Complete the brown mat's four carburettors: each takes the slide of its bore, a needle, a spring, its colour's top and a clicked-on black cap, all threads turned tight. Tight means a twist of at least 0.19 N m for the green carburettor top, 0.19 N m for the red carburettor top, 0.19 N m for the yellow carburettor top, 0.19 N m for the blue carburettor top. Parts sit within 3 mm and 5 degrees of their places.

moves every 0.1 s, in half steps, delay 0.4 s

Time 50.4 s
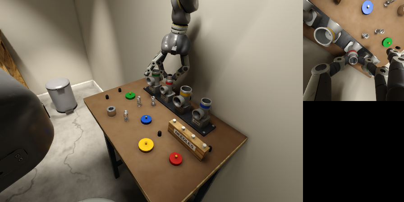C538 R524579401493600502404493527020t500476675i530599675m500520678r470598675e508453321

R497492498t500498500m500502500r500501500
R488478493t500497500m500503500
R471468488t500496500m500504500
R440484477t500487500i500512493m500513500r500513492
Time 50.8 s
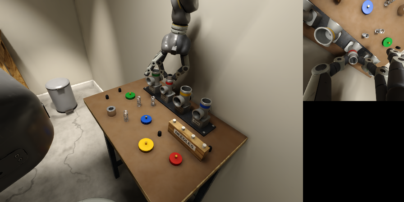C538 R524578401493600502404493527021t500476676i530599675m500520678r470597676e508453321

R408512463t500486500i500518488r500515491
R394532457t500487500i500519487r500516490
R393542456498500499500t500496500r500514489e475478506
R393546456t500501500i500509492r500512491
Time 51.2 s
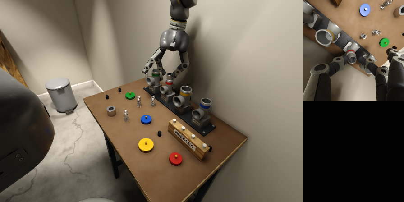C538 R521574399493600502404493527028t500472676i530599675m500523678r470598675e506448319

R394546457i500506495r500509492
R393546456r500506495
R394546457500498500500i500503498
R399546458
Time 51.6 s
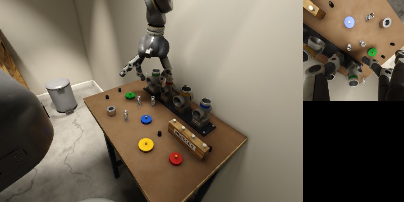C538 R500580390494600502404494528052t500459676i530618663m500535678r470615665e500441319

R408546463500500500500
R432540471
R456532482
R482520491
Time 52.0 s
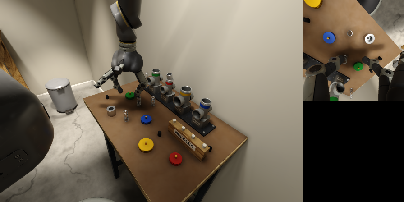C538 R476590380495600501404495527050t500462676i530625657m500535678r470624657e492439326

hold
R501500498
hold
R500502500
